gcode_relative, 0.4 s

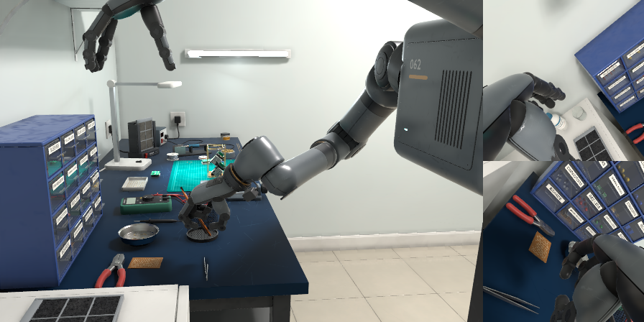R 487 -267 80, 7 -23 -97, 96 -23 13, 11, tips 17 27 107, 26 66 109, 6 44 75, -13 40 67. L 598 -102 446, 0 0 -100, -100 0 0, 96, tips 17 13 122, 29 -106 123, 6 -107 125, -18 -107 121. Camera 491 606 454, -10 -97 -24, -100 10 1

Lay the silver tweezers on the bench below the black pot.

T1 G91 G1 X0.0 Y25.4 Z-27.3 A10.1 B3.3 C-5.0 S11.6
